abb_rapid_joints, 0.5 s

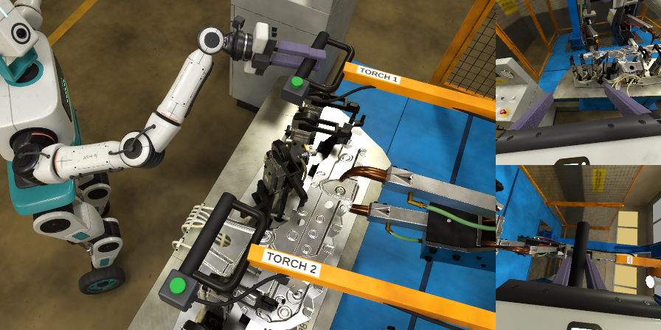R joints 112 25 -71 57 -149 70 -38, 768 -312 1440, 92 -34 -18, 14 -14 98, 29. L joints 115 66 -43 108 -70 99 19, 390 253 1378, 66 -45 -60, -60 -80 -5, 128. Torso joints 382. Camera 325 -969 2230, 21 47 -86, 94 -33 5
T_ROB_R: MoveAbsJ [111.8,24.8,-70.8,56.9,-148.6,69.6,-38.3], vmax, fine, tool0;
T_ROB_R: g_MoveTo 29.2;
T_ROB_L: MoveAbsJ [114.8,66.3,-43.1,108.2,-69.7,99.1,18.6], vmax, fine, tool0;
T_ROB_L: g_MoveTo 128.0;
Set_torso [381.8];

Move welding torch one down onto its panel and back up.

T_ROB_R: MoveAbsJ [114.1,23.0,-70.5,53.7,-148.2,68.7,-40.9], vmax, fine, tool0;
T_ROB_R: g_MoveTo 0.0;
T_ROB_L: MoveAbsJ [114.7,66.6,-42.9,108.4,-69.5,99.1,18.6], vmax, fine, tool0;
